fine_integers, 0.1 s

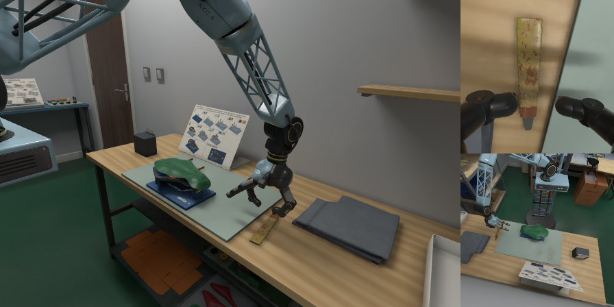R 585 -482 76, 0 8 -100, 1 100 8, 39, tips 0 -33 158, 30 125 157, 0 30 160, -30 124 157. Base. Camera -36 -726 514, 79 50 -36, 55 -84 4
58544,-48236,7597,-84,-31367,-1322,3923,0,-3278,15767,3035,12465,15675,0,2975,15969,-3034,12421,15731,0,0,0

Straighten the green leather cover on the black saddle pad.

57719,-46182,9364,-1422,-31313,-2168,3991,0,-3265,15772,3034,12458,15683,0,3006,15981,-3034,12452,15703,7,0,-2
